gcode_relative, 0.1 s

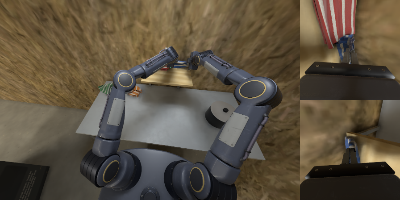R 775 -185 360, 77 12 -62, -63 0 -78, 2. L 776 -55 361, 77 -12 -62, 63 0 78, 3. Base. Head 8 52. Camera 49 9 790, 61 9 -79, 14 -99 0

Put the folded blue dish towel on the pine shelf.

T1 G91 G1 X-2.7 Y-0.2 Z-5.1 A-0.1 B1.7 C0.0 S0.0
T2 G91 G1 X-3.0 Y0.4 Z-5.1 A-0.1 B2.1 C-0.1 S1.9
